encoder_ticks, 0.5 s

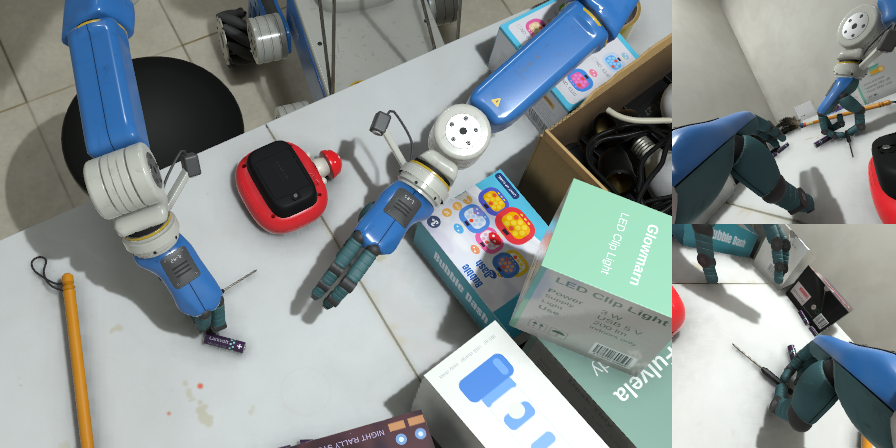R joints 20 51 -4 76 66 -64 -25, 610 -454 -2, 0 0 -100, 94 35 0, 0, tips 18 35 106, 19 54 107, 7 44 67. L joints 66 5 -76 58 -11 -11 99, 627 -288 50, 20 -62 -76, -66 49 -57, 85, tips 15 3 124, 21 -97 125, 4 -97 125. Torso joints 507. Base. Camera 1125 -509 1289, -41 17 -90, 29 96 6
2277,2632,2006,2915,2797,1324,1758,0,18,35,106,19,54,107,7,44,67,2802,2105,1185,2702,1927,1927,3177,85,15,3,124,21,-97,125,4,-97,125,507,0,0,2048

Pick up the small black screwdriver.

2210,2690,2033,3112,2721,1349,1807,0,18,37,105,19,50,106,7,45,67,2802,2106,1185,2703,1927,1926,3177,85,15,3,124,21,-97,125,3,-97,125,507,0,0,2048
